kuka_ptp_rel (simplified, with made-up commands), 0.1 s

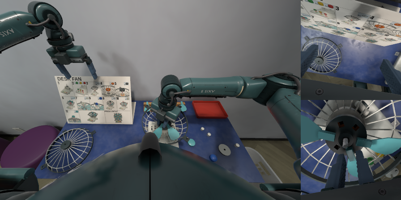R joints 80 30 -92 117 -95 85 -57, 340 -55 968, -9 5 -99, -58 -82 1, 19. L joints 103 54 -90 90 -82 101 -144, 490 309 1127, -1 1 -100, -1 -100 -1, 110. Torso joints 463. Base. Head 0 48. Camera 108 0 1389, 67 0 -74, 0 -100 0

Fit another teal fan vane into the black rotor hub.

R: PTP_REL {A1 1.53, A2 0.27, A3 1.16, A4 -1.36, A5 1.89, A6 1.42, A7 -2.87}
